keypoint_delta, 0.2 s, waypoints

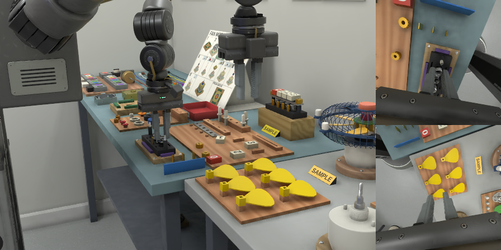R 116 200 902, 0 100 1, 95 0 30, 21. L -82 362 1150, 0 100 0, -93 0 -37, 16. Base. Camera 1274, -1 28 96, 100 3 0

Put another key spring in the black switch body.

R500500500499500500499500500 L500501500516500505487500493 B500500500
